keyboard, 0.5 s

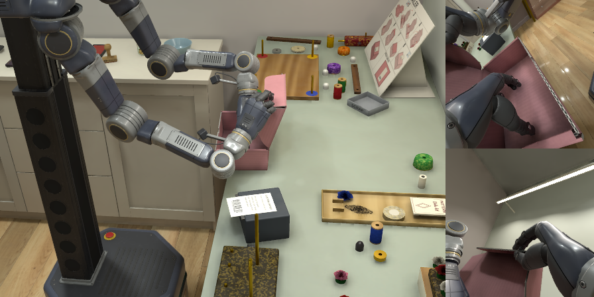R 90 778 1460, 56 11 82, 23 -97 -3, 0, tips 14 41 122, 23 52 124, 6 57 125, -10 43 56, -22 42 51. L 26 963 1559, 0 100 -1, 2 1 100, 90, tips 15 7 124, 24 -99 126, 7 -99 124, -9 -41 65, -22 -40 59. Base. Camera 978, -2 54 84, 100 4 0

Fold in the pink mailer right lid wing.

R> a34 r53 s34 i1 e1 j17 thumb -8 -23 10 index 2 8 3 middle 1 18 9 L> x2
